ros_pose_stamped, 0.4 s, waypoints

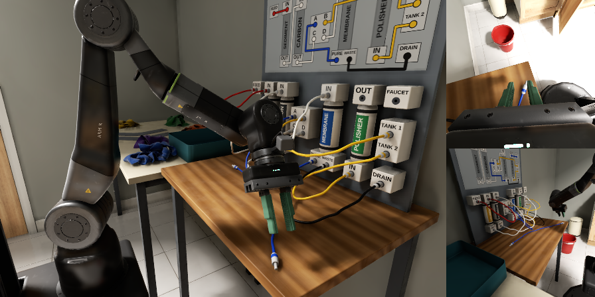R 400 -312 883, -15 -52 -84, -98 21 4, 28. Base. Camera 90 -628 1171, 47 83 -29, 87 -50 -1
pose: {position: {x: 0.4000, y: -0.3116, z: 0.8833}, orientation: {x: 0.607, y: -0.744, z: 0.162, w: 0.230}}
gripper: {position: 0.0276}
base: {forward: 0.0000, left: 0.0000, turn_left: 0.000}

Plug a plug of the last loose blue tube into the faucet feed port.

pose: {position: {x: 0.3947, y: -0.3019, z: 0.8697}, orientation: {x: 0.430, y: -0.836, z: 0.157, w: 0.304}}
base: {forward: 0.0001, left: 0.0000, turn_left: 0.000}
